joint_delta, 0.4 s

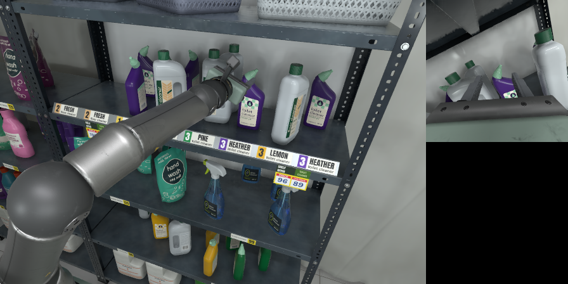R joints 103 32 92 95 -6 -3 -5, 604 -317 987, 98 -18 -1, -17 -92 -35, 62. Torso joints 555. Base. Camera -143 -481 1240, 80 26 -54, 33 -94 3

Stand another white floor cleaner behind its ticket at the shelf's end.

R502502502501498500498500 B500497500
